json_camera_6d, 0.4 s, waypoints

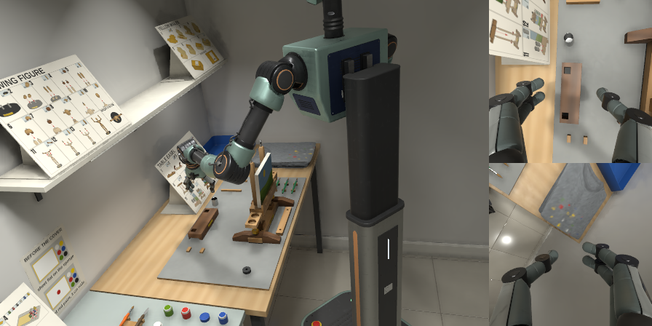R 332 -304 2014, 2 63 78, -42 -70 57, 36, tips 0 -27 146, 12 26 146, -12 26 146. L -185 111 1738, 15 70 70, 95 8 -29, 80, tips 0 49 145, 12 -48 147, -12 -48 147. Base. Camera 992, -15 -89 -42
{"right": {"position": [0.332, -0.304, 2.014], "rotation": [-0.908, 0.337, -0.251, -0.420, -0.703, 0.574], "gripper": 0.036, "thumb": [0.000, -0.027, 0.146], "index": [0.012, 0.026, 0.146], "middle": [-0.012, 0.026, 0.146]}, "left": {"position": [-0.185, 0.111, 1.738], "rotation": [0.258, -0.710, 0.655, 0.955, 0.083, -0.285], "gripper": 0.080, "thumb": [0.000, 0.049, 0.145], "index": [0.012, -0.048, 0.147], "middle": [-0.012, -0.048, 0.147]}, "base": [0.000, 0.000, 0.000]}

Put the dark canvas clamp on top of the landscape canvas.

{"right": {"position": [0.332, -0.304, 2.014], "rotation": [-0.908, 0.337, -0.251, -0.419, -0.703, 0.575], "gripper": 0.037, "thumb": [0.000, -0.027, 0.146], "index": [0.012, 0.026, 0.146], "middle": [-0.012, 0.026, 0.146]}, "left": {"position": [-0.194, 0.235, 1.748], "rotation": [0.296, -0.448, 0.844, 0.944, 0.001, -0.330], "gripper": 0.080, "thumb": [0.000, 0.049, 0.145], "index": [0.012, -0.048, 0.147], "middle": [-0.012, -0.048, 0.147]}, "base": [0.000, 0.000, 0.000]}
